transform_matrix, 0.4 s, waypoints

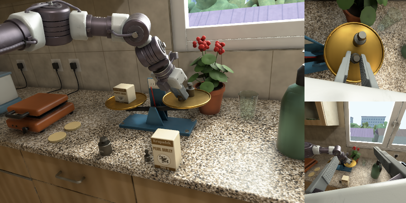R 487 65 540, 58 81 -7, 79 -54 28, 104. L 680 458 138, 52 21 -83, 38 -92 0, 25. Camera 340 -232 457, 28 88 -39, 93 -35 -11
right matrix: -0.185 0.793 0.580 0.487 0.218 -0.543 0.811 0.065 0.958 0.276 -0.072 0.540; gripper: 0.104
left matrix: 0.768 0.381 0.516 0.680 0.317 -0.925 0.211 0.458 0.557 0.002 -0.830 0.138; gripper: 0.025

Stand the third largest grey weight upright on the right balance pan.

right matrix: -0.186 0.793 0.580 0.487 0.217 -0.543 0.811 0.065 0.958 0.276 -0.071 0.540
left matrix: 0.768 0.381 0.516 0.680 0.317 -0.925 0.211 0.458 0.557 0.001 -0.830 0.126; gripper: 0.016
